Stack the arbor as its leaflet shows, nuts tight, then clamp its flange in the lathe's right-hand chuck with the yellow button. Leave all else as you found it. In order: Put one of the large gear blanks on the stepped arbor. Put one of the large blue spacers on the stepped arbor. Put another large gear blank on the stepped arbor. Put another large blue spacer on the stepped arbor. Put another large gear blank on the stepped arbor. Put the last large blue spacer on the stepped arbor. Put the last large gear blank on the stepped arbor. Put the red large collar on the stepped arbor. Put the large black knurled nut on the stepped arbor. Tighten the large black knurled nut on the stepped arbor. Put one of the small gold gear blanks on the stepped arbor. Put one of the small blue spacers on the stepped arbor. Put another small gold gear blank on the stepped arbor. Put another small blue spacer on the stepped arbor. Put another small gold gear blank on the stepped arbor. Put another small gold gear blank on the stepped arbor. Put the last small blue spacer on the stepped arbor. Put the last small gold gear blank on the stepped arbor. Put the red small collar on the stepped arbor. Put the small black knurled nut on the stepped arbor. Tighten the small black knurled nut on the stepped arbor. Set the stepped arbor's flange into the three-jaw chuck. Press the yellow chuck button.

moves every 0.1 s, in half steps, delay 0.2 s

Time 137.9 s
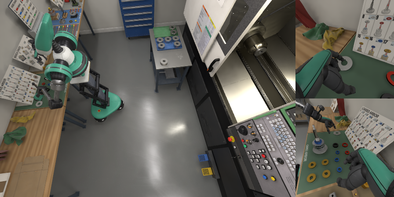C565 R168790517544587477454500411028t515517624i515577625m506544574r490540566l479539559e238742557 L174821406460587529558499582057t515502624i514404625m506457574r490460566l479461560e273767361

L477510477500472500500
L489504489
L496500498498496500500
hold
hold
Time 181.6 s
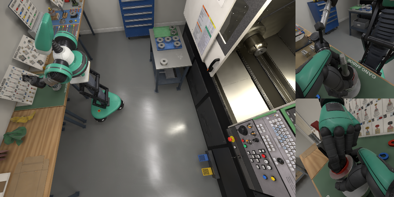C565 R200821448542538418411499454070t515506625i521590626m504591626r488591621l473586610e261772548 L201809450546587480458501409029t516485625i515426625m506455563r490457556l478458551e235742405

L503502504498496502500t500501500i500499500
L504502502498494502500t500501500i500498500
L502502500500490500500t500501500i500497500
L498502498500470500500t500501500i500497500
L497502496500446500500t500502500i500494500m500501503r500501502l500501501
L497500492500418500500m500500506r500500504l501502505e538514356
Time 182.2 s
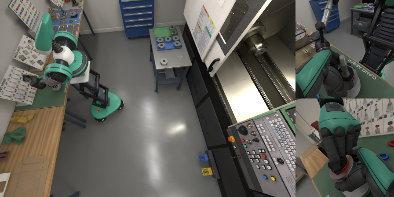C565 R200821448542538418411499454070t515506625i521590625m504591626r488591621l473586610e261772548 L201809451546587481462500407034t515489625i515425625m506455563r490457556l478458551e236743401

L499500490500396502500i500496500m500502507r500501504l500501504e557512338
L502500486500386502500t500499500m500500506r500503504l501502504e574504342
L501498488502390502500t500498500m500500505r500503504l501501504e575494370
L501496494504410502500r500501504l501501504e558482407
L502498498502428500500m500500503r500499504
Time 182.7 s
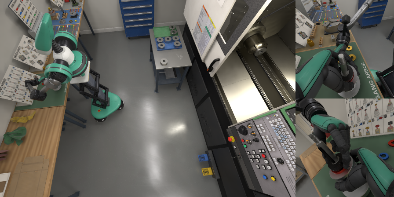C565 R200821448542538418411499454070t515506625i521590625m504591626r488591621l473587610e261772548 L201810450547587515533498406038t515491625i515419625m506457570r490458561l478460555e246746369

L500498498502438500500r500500502
L502498496502442500500r500500502l500500501e530492468
L504500497502442500500
L504500499500442500500
L504500500500442502500
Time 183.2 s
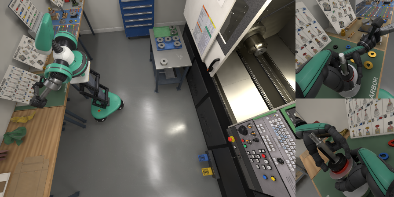C565 R200821448542538418411499454070t515506625i521590625m504591626r488591621l473587610e261772548 L201809450529587540581499442037t515489625i515419625m506457574r490460565l479461559e257741352

L502500498498434502500
L502502498498418502500
L502500500500400502500
L504498500500390502500e522596581
L504498500500392502500
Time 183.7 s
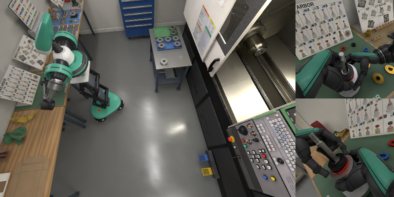C565 R200821448542538418411499454070t515506625i521590625m504591626r488591621l473587610e261772548 L201809450504587549600500492037t515489625i515418625m506457574r490460566l479461559e268755352

L504500502498410502500e494564598
L504502502498436500500
L502502500498466500500
hold
hold
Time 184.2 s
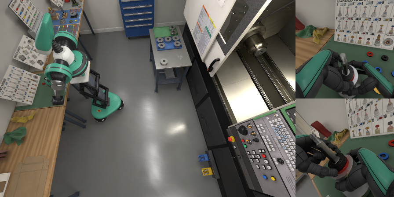C565 R200821448542538418411499454070t515506625i521590625m504591626r488591621l473587610e261772548 L200808450463586535569500572037t515489625i515418625m506457574r490460566l479461559e271773373

L500502500
hold
Li500501501
Lt500494500i500505501
L498500500498502498500t500491499i500505500
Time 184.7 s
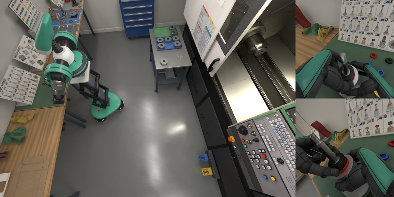C565 R200821448542538418411499454070t515506625i521590625m504591626r488591621l473588610e261772548 L200808449462586533565500576037t515489625i515418625m506457574r490460566l479461559e271774375

L496500500498504498500t500496500i500505500
L496500500500506498500t500501500i500502500
L496500498500520500500t500494499i500508499m500500499r500500499l500500499
L496500498500540500500t501486498i501513498m500500497r500500497l500500498
L496502498500568498500t501482497i502518496l501500497e504452418
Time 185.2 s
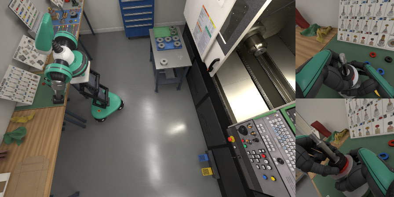C565 R200821448542538418411499454070t515506625i521590625m504591626r488591621l473588610e261772548 L200809449464587533567500574031t515485625i515423626m506457574r490460566l479461559e270774375

L494504497500594498500m500500497r500500497
L494504497502604498500t500482497i502518497m500500497r500500497l501499497e489414408
L496502500502602496500m500500497
L496502500502592496500t499482497m500500497r500500497l500500498
L496502500502576498500i502519496m500500497r500500497l500500498
